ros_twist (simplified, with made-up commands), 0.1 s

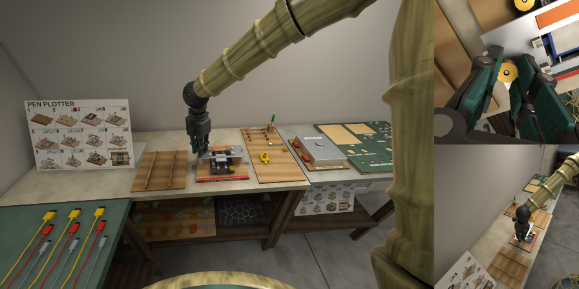R 657 39 109, 0 1 -100, -62 -78 -1, 20. Base. Head -3 39. Camera 136 -5 550, 78 -4 -63, -5 -100 0

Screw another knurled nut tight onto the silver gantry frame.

twist: {linear: {x: 0.000, y: 0.000, z: 0.000}, angular: {x: 0.01, y: -0.01, z: -2.09}}
gripper: {position: 0.000}
cmd_vel: {linear: {x: 0.000, y: 0.000}, angular: {z: 0.00}}
head: {pan: 0.00, tilt: 0.00}
